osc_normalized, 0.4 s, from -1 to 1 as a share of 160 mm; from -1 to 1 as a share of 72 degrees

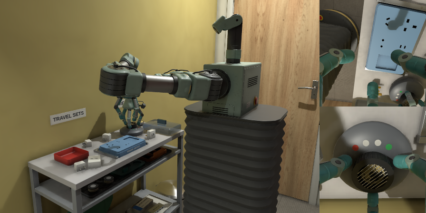R 560 83 58, 0 0 -100, 52 86 0, 66, tips 0 -41 147, 35 20 146, -35 21 147. L 389 287 171, 0 0 -100, 77 64 0, 58, tips 0 37 146, 32 -18 147, -32 -18 147. Base. Camera -373 1147 472, 56 -80 -22, -82 -57 0

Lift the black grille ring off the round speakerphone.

[0.000, 0.000, 0.000, 0.000, 0.000, 0.000, 0.20, 0.000, 0.031, 0.000, -0.022, -0.014, 0.006, 0.024, -0.019, 0.000, 0.000, 0.000, 0.000, 0.000, 0.000, 0.000, 0.18, 0.000, 0.000, 0.000, 0.000, 0.000, 0.000, 0.000, 0.000, 0.000, 0.000, 0.000, 0.000]
